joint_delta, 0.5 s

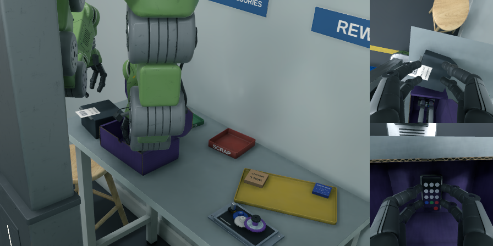R joints -60 6 29 66 135 127 101, 305 195 835, 0 0 -100, -8 100 0, 34, tips 18 -24 146, 18 26 146, -18 25 146, -18 -25 146. L joints 52 -44 79 78 120 148 -99, 270 440 939, 1 0 -100, 97 22 1, 40, tips 18 28 147, 18 -28 147, -18 -28 147, -18 28 147. Torso joints 758. Base. Camera -375 -799 1581, 58 66 -48, 77 -64 5

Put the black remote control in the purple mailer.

R501499500502502498501510t500494500i500506500m500506500r500494500 L500501500499500500500499t500500500i500500500m500500500r500500500 B500500500
